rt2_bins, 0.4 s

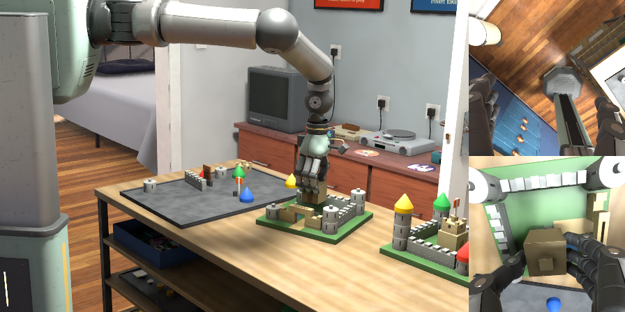R 249 -690 103, -1 0 -100, -86 50 1, 44, tips 0 -32 145, 23 30 146, 0 30 146, -23 30 147. L 499 252 425, 0 0 -100, 0 -100 0, 126, tips 0 76 145, 23 -74 147, 0 -74 147, -23 -74 147. Base. Camera -1348 -641 613, 96 10 -26, 11 -99 1

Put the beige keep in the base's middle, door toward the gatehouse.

0 121 124 111 128 128 132 196 128 128 128 128 128 128 128 128 128 128 128 128 128 128 128 128 128 128 0 128 128 128 128 128 128 128 128 128 128 128 128 128 128 128
